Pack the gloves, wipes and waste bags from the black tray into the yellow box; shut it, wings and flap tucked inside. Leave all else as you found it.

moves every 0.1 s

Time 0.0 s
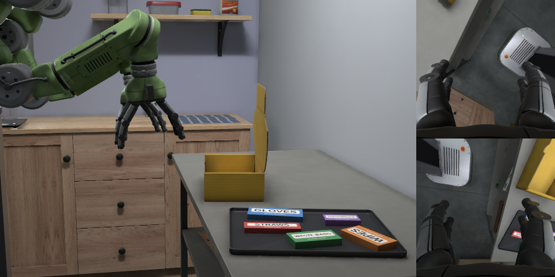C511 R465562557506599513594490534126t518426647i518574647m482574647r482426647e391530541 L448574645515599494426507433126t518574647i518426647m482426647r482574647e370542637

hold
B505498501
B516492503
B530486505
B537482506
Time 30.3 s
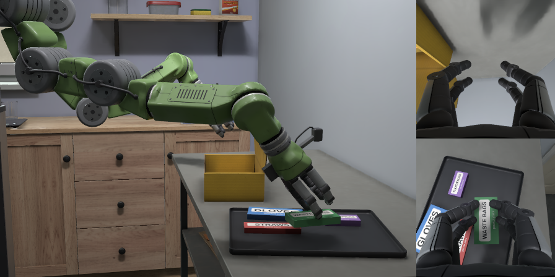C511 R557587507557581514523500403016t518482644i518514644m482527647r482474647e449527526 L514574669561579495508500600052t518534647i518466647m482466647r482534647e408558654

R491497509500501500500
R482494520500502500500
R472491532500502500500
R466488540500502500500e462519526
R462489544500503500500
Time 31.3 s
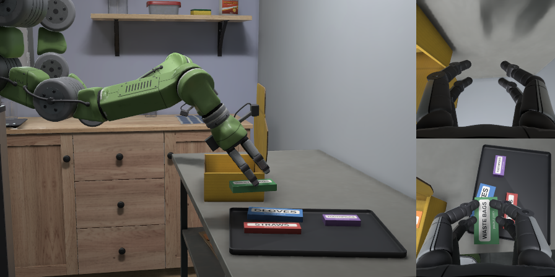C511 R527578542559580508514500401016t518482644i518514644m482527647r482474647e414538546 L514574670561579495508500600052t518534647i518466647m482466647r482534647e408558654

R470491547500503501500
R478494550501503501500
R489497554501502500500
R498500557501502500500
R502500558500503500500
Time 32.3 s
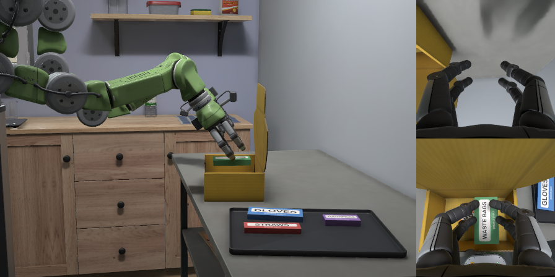C511 R519577596559581501502500400016t518482644i518514644m482527647r482474647e414536561 L514574670561579495508500600052t518534647i518466647m482466647r482534647e408558654

R505527524
R506530515
R504528507
R502521503
R501514501
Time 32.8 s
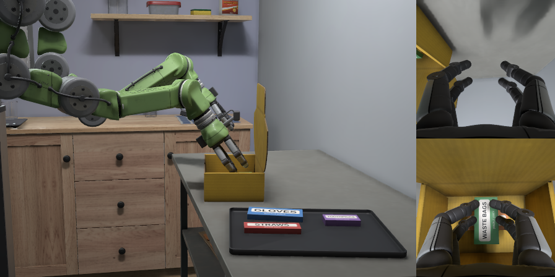C511 R522592606559581500502499400016t518482644i518514644m482527647r482474647e419539566 L514574670561579495508500600052t518534647i518466647m482466647r482534647e408558654

R500508500
R499504499
hold
R499503498
hold
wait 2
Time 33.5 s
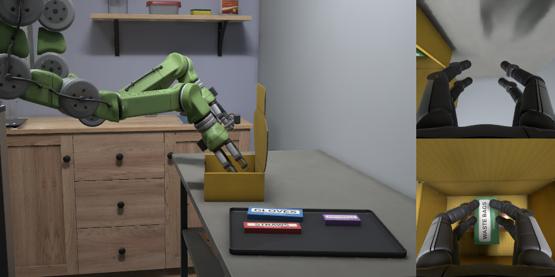C511 R522593607559581501502500400016t518482644i518514644m482527647r482474647e419539566 L514574670561579495508500600052t518534647i518466647m482466647r482534647e408558654

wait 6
R499502498r500512497
Rt500493501i500507501m500495498r500504498
R499501498t500482503i500520503m500507500r500492500
R498500498t500477502i500526503m500515500r500484500
R498498499i500521501m500517500r500482500
R499495499m500511500r500488500
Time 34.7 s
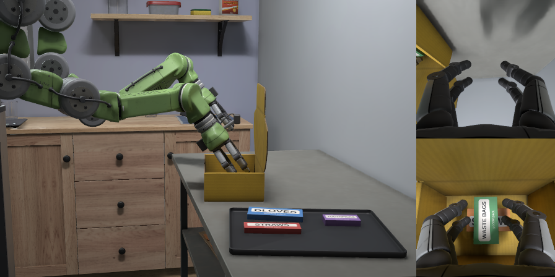C511 R522593607559581501502500400065t518459646i518540647m482541647r482459646e419539566 L514574670561579495508500600052t518534647i518466647m482466647r482534647e408558654

R497488497i500505500m500504500r500495500
R494480494r500499500
R492470489
R491467482
R492473471500501501500
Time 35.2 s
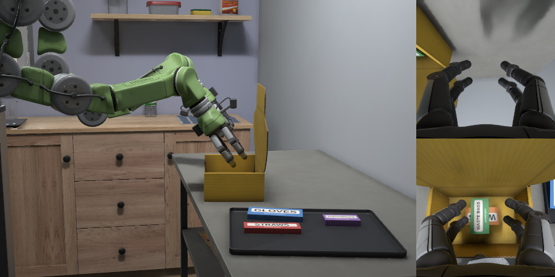C511 R519582602559581501502500400069t518458646i518543647m482543647r482457646e415537563 L514574670561579495508500600052t518534647i518466647m482466647r482534647e408558654

R493482461500502501500
R495490452500503501500
R496495448500503501500
R496497447500502502500
R496497446500502502500e491507488 Le501499500
